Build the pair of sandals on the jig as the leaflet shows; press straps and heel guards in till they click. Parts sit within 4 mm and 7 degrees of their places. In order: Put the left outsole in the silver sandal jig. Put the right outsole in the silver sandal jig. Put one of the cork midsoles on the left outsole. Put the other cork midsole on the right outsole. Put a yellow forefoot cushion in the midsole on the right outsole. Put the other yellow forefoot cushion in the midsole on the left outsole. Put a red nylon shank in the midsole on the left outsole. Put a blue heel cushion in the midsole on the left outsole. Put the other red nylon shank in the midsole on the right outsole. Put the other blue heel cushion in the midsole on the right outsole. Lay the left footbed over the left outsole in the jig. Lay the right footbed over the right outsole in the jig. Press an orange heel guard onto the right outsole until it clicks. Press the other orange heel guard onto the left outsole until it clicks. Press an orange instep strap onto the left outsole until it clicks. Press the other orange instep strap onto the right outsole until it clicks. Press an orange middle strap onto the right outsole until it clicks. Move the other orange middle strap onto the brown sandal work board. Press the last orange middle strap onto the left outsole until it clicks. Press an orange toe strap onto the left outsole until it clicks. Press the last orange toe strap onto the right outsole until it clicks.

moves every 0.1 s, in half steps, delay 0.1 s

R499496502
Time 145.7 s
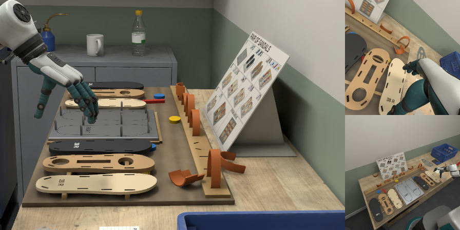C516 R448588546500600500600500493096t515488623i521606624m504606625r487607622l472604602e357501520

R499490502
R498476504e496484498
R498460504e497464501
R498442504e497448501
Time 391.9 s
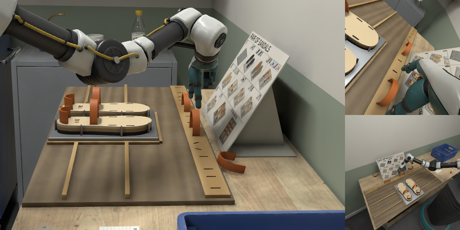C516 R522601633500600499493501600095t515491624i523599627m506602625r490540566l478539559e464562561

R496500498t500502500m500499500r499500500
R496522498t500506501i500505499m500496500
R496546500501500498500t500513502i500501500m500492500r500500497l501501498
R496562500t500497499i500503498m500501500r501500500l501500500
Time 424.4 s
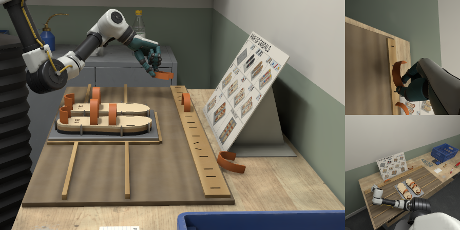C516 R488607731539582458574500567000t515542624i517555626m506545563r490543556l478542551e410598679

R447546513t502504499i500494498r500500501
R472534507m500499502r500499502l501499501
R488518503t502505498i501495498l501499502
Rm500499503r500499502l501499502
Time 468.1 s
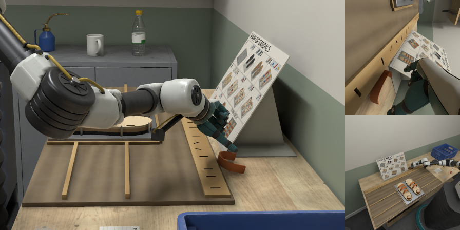C516 R538612579573567514483498599067t515491624i515602625m507543574r490540566l479539559e454566492

hold
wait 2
R499498502
hold
R499498502
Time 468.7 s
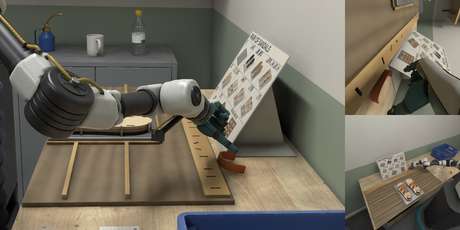C516 R538612579574566513484498599067t515491624i515602625m507543574r490540566l479539559e454566493

hold
hold
R499518502
R500538504503500499500
R498550504
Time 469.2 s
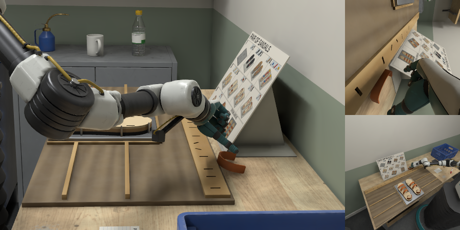C516 R539613579574566513484499599067t515491624i515602625m507543574r490540566l479539559e453567493

R498544504
R497536501
R497526501
R497514501
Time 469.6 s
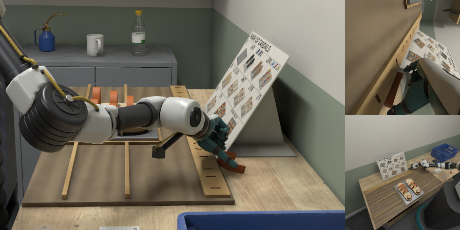C516 R539622580574566514484497599067t515491624i515602625m507543574r490540566l479539559e450575498

hold
hold
Rt500508501i500493501
Rt500514501i500486501
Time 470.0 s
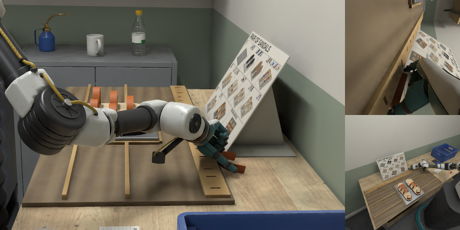C516 R539625580574566514484497599067t515491624i515602625m507543574r490540566l479539559e449576499

Rt500513500
Rt500501500i499500500
Rt500507501i500494501m500500498r500500499l500501499
Rt500514502i501486502m500500497r500500497l501500497
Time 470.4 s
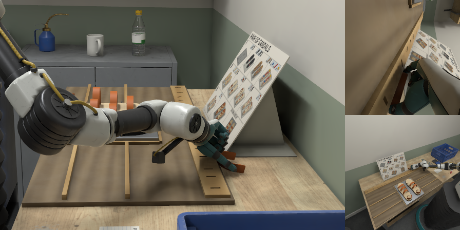C516 R539625580574566514484497599056t516499624i515595626m507543574r490540566l479539559e449576499

Rt500517502i501483502m500500497
Rt500518501i501482501m500500497r500500497l501501497
Rm500500497r500500497l501500497
Rm500500497l500500498
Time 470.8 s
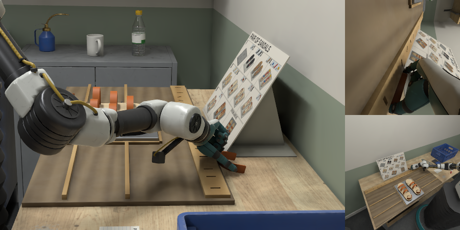C516 R539625580574566514484497599053t515500625i515593626m507544570r490540562l479540556e449576499

Rm500500497r500500497l500500498
hold
R496488503m500500497r500501497l500501498
R495470502499500502500
R486456511498500508500m500500497l500501498
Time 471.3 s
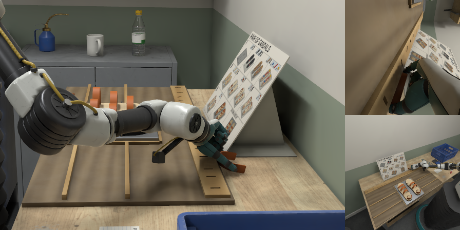C516 R539624580574566514484497599053t515500625i515593626m507544566r491540559l479540553e449576499

R471452524498502519500m500501498r499501499
R454456540498502528500
R445460549496502536500
R440464556494502539500m500501499r500501499l500501499
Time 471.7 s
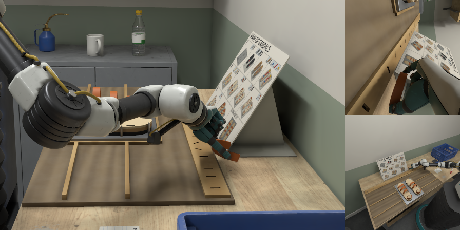C516 R534617583567573513485497599054t515500625i515593626m507544563r490542557l479541551e452572497

R438466555495502542500
R438468555495502542500
R438470555495502542500
R440474556496502540500
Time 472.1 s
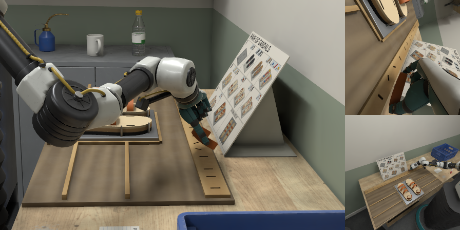C516 R522611593545589509487497599054t515500625i515593626m507545562r490542556l478542551e455574504

R440476556496502540500
R438476555495502542500
R438478555494502541500
R439480553494502541500
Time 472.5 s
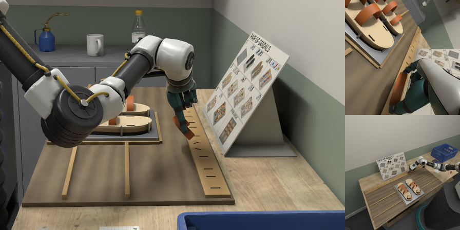C516 R510607603520598506490496599054t515500625i515593626m507545562r490542556l478542551e455580518

R441482554494502539500
R439482553495502542500
R439484553495502542500
R439486553496502540500
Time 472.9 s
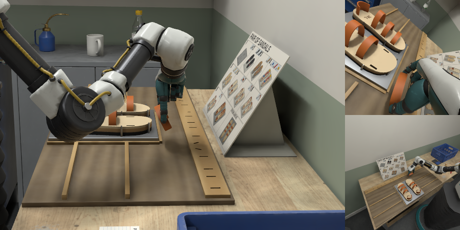C516 R497605613493600502492498600054t515500625i515593626m507545562r490542556l478542551e454583534

R441490554496502540500
R442494552495500538500
R447498546496500536500
R456504537498502528500
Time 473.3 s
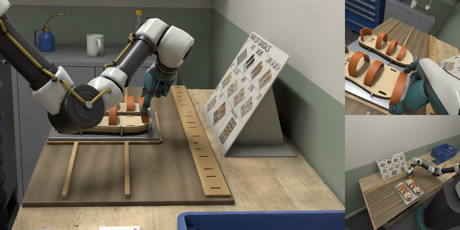C516 R485603623467594499493499600054t515500625i515593626m507545562r490542556l478542551e452584547

R469514523498502519500
R481516513499502511500
Rt501517500r500501500
hold
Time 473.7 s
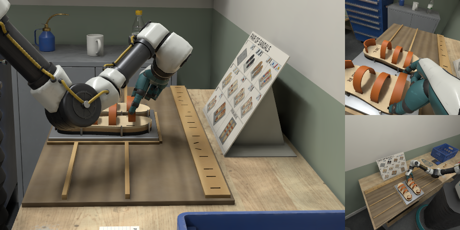C516 R478605628453588497494500600054t515500625i515593626m507545562r490542556l478542551e450585552

hold
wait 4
R496496498
hold
hold
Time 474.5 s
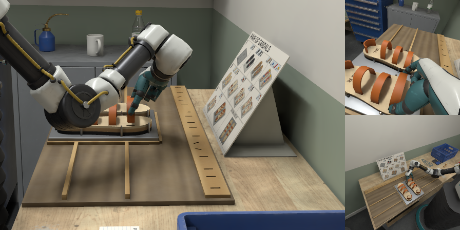C516 R478606628453588498494500600054t515500625i515593626m507545562r490543556l478542551e449585552

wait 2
R496500498499498502500
R495504497
R496504498
R496502498
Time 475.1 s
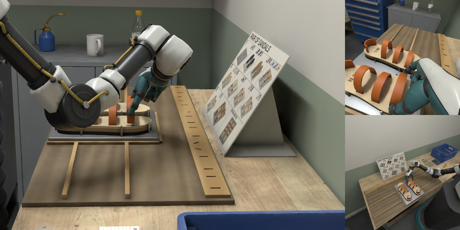C516 R478606628452588497493500600054t515500625i515593626m507545562r490543556l478542551e449585552

hold
hold
hold
R497498501
R498500499499500502500
